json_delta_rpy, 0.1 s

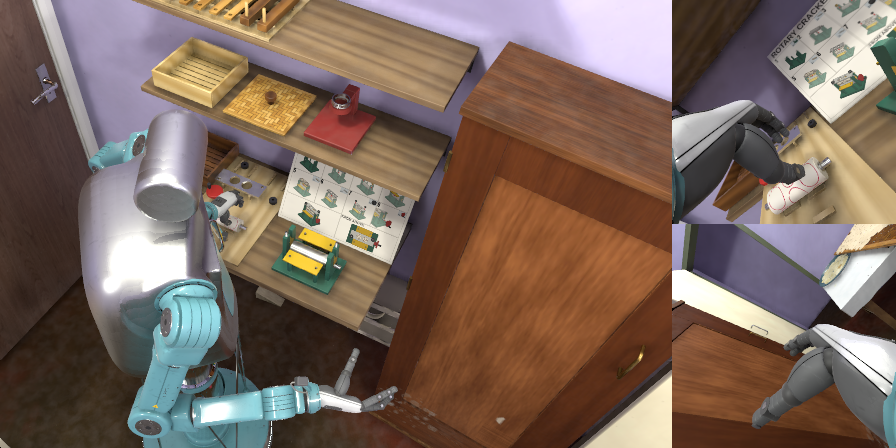R 396 -348 313, 86 48 14, 50 -81 -31, 96, tips 15 -12 123, 21 106 124, 4 106 125. L 216 354 119, 27 28 -92, -64 -66 -39, 49, tips 15 -15 124, 21 -79 125, 4 -79 125. Base. Camera 44 -839 1534, 26 58 -77, 95 -31 8

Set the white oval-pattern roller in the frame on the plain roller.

{"left": {"position": {"x": -9.5, "y": 12.2, "z": -7.1}, "rotation": {"roll": 0.7, "pitch": -0.2, "yaw": 0.2}}}
